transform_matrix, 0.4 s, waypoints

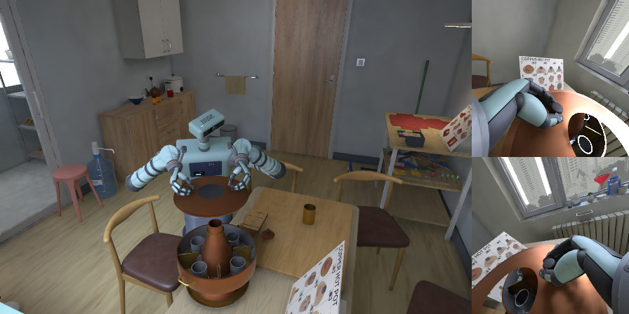R 726 -69 1082, 49 74 -46, 80 -59 -11, 10, tips 13 27 103, 18 49 104, 4 51 104. L 719 100 1082, 56 -68 -48, -74 -67 9, 16, tips 13 -23 104, 17 -53 105, 4 -50 106. Base. Camera 1701 -13 1658, -90 11 -42, 13 99 -1
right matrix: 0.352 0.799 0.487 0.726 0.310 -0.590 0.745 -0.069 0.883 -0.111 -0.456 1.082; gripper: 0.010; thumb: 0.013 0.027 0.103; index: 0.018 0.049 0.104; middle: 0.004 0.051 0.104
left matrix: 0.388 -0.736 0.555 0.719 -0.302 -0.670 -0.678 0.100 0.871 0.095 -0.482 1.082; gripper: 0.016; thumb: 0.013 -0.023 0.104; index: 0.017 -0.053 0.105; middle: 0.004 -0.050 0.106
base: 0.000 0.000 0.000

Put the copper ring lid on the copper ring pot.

right matrix: 0.348 0.798 0.492 0.797 0.307 -0.593 0.744 -0.069 0.886 -0.108 -0.452 1.078; gripper: 0.000; thumb: 0.014 0.042 0.098; index: 0.017 0.041 0.101; middle: 0.004 0.044 0.102
left matrix: 0.391 -0.729 0.562 0.790 -0.302 -0.679 -0.670 0.103 0.870 0.092 -0.485 1.079; gripper: 0.000; thumb: 0.016 -0.044 0.097; index: 0.017 -0.038 0.100; middle: 0.004 -0.047 0.104
